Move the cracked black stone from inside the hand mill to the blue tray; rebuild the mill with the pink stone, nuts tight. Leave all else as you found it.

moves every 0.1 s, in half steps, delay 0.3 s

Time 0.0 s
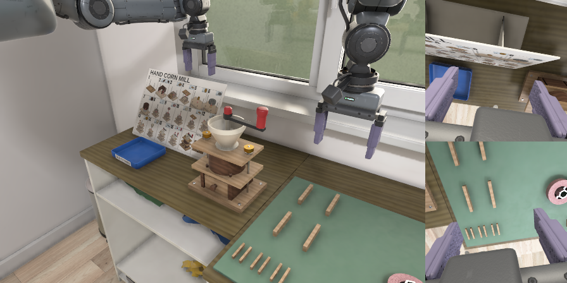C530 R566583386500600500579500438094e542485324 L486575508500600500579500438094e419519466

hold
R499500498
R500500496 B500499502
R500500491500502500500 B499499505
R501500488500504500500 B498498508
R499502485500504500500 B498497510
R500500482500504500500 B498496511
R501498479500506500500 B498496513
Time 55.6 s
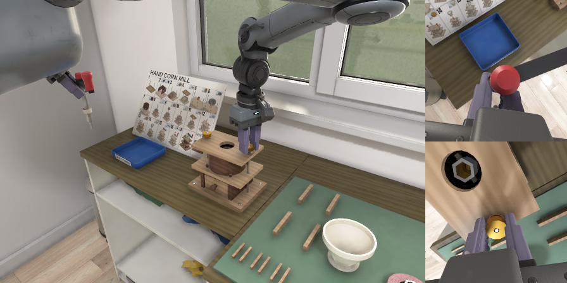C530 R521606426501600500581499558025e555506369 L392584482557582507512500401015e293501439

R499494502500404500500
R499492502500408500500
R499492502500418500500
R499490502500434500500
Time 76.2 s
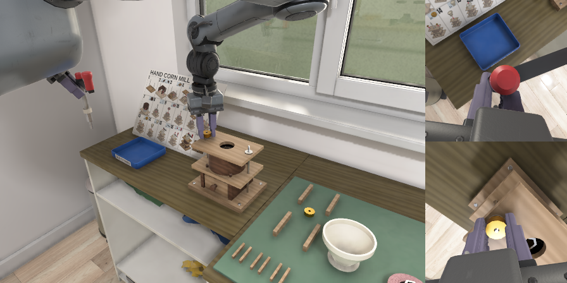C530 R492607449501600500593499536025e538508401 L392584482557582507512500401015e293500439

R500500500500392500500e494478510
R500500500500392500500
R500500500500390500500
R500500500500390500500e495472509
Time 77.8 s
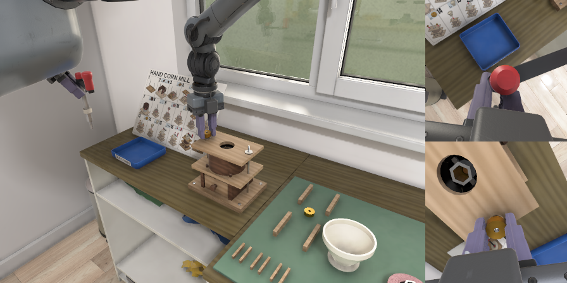C530 R492607449500600500415500447025e534493407 L392584482557582507512500401015e293501439

R500500500500390500500
R500500500500392500500
R500500500500400500500
R500500500500412500500
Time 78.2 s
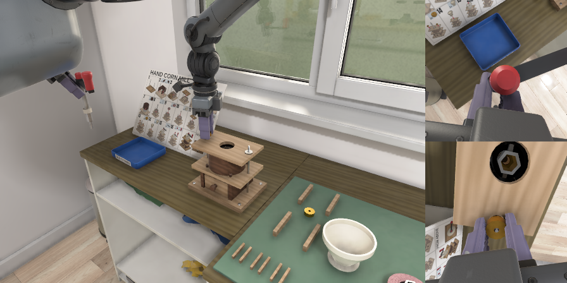C530 R492607449500600499482500402025e534493407 L392584482557582507512500401015e293501439

R500500500500438500500
R500500500500472500500
hold
hold
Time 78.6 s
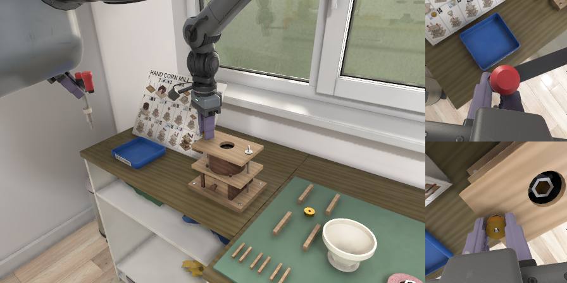C530 R492607449501600500550499414025e532489409 L392584482557582507512500401015e293501439

R500500500500500500510
R500500500500500500509
hold
hold
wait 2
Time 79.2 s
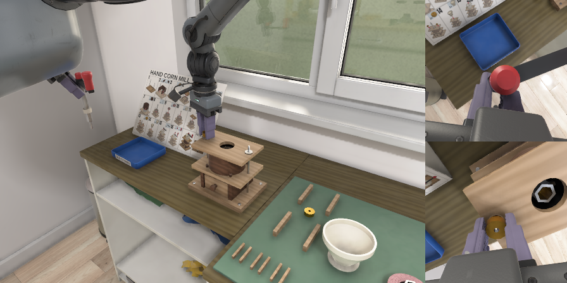C530 R492607449501600500556499417025e532489409 L392583482557582507512500401015e293501439

R499500502500506500500
R499500502500532500500
R500500500500562500500
R503500499500586500500
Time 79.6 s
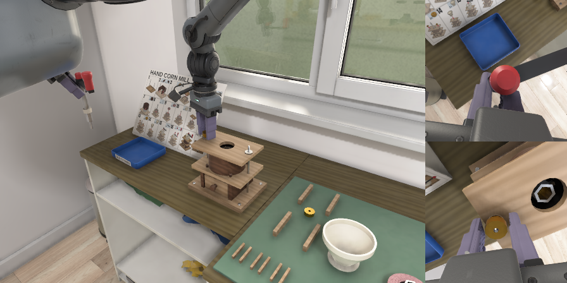C530 R492607449501600500555499417034e532489409 L392584482557582507512500401015e293501439

R502500501500602500500
R499500502500608500500
R499500502500610500500
R500500500500608500500
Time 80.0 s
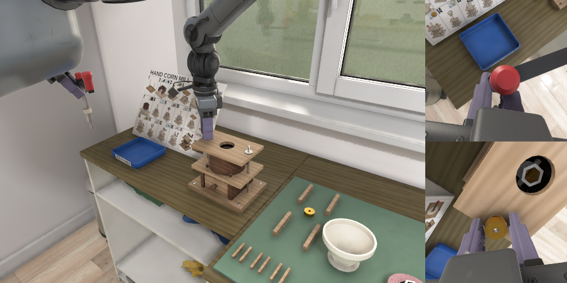C530 R492607449500600499507499400034e533492407 L392584482557582507512500401015e293501439

R500500500500608500500
R500500500501610498500e504520493
R500500500500610500500
R499500502500610500500
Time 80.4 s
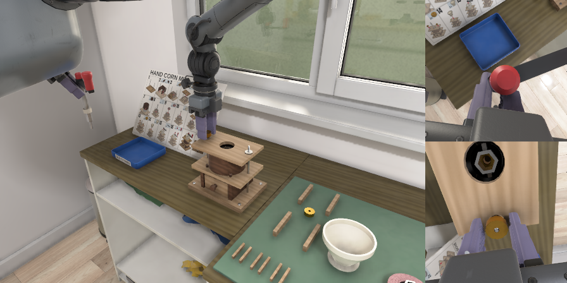C530 R492606449499600499432499427034e536498405 L392584482557582507512500401015e293501439

R500500500500610500500
R500500500500610500500
R500500500500610500500e500518496
R499500502500608500500
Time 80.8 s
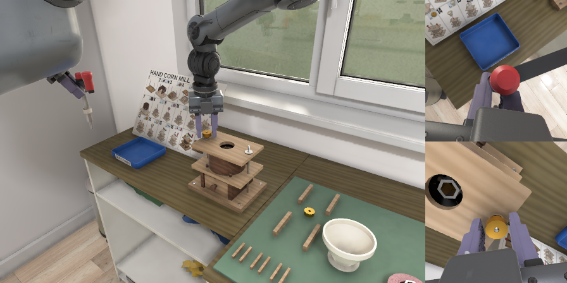C530 R492606449500600500400500502034e537503402 L392584482557582507512500401015e293500439

R499500502500608500500
R500500500500610500500
R500500500500610500500e500514496
R500500500500610500500e499498502
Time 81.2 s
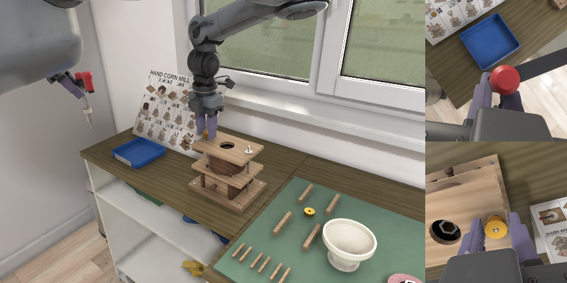C530 R492606449500600500434499575034e538507400 L392584482557582507512500401015e293500439

R499500502500610500500
R499500502500610500500e496504503
R500500500499610502500e497494505
R502498501500608500500
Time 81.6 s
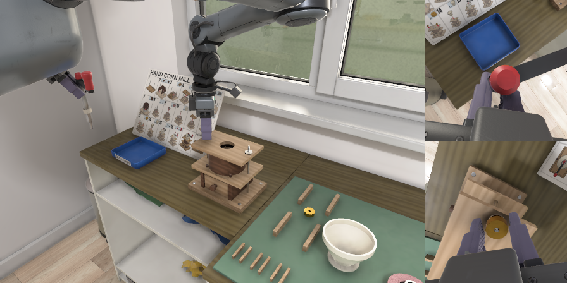C530 R492606449500600501511499599034e539510399 L392583482557582507512500401015e293500439

R502500501500610500500e499500502
R498502499500610500500e501492503
R500498500500610500500
R500498500499608502500e500500500
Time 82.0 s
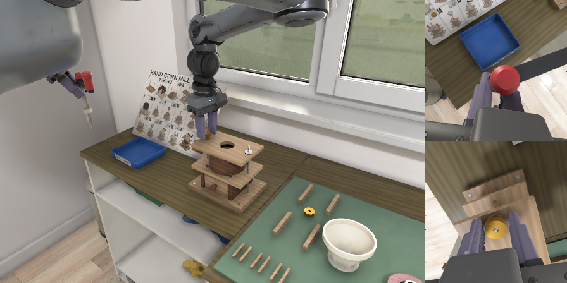C530 R492606449500600500581499559034e538510399 L392584482557582507512500401015e293500439

R500502500499606502500e499498502
R501500503500594500500
R500500500500576500466
R500500500500544500500
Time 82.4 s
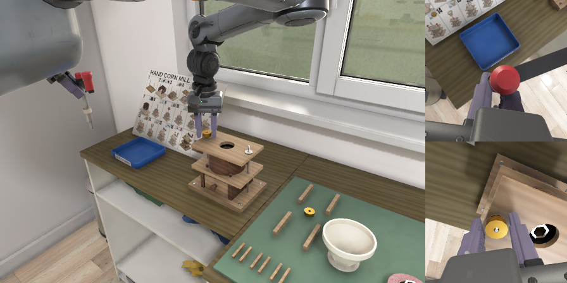C530 R492606449500600500598500480034e538510399 L392584482557582507512500401015e293500439

R500500500500516500500
hold
hold
hold
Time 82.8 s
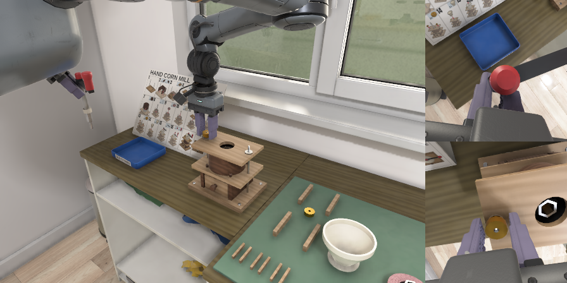C530 R492607449500600500579500438034e538512399 L392584482557582507512500401015e293500439

R500500500500494500500
R500500500500468500500
R500500500500438500500e499484506
R500500500500414500500
